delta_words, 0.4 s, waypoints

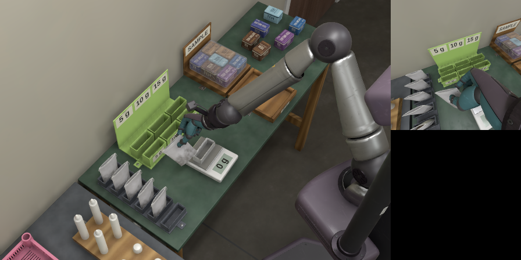R -48 1315 914, -50 77 -39, -27 28 92, 0, tips 16 34 124, 16 55 124, 6 44 64, -10 42 57, -22 41 53. Base. Camera 1497, 0 81 59, 100 0 0

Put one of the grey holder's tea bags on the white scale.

R right 68 down 3 away 56 tipnear 2 ccw 15 tipleft 25 close 1t500504499i501497499m500500501r500500500l501499500 B500500500
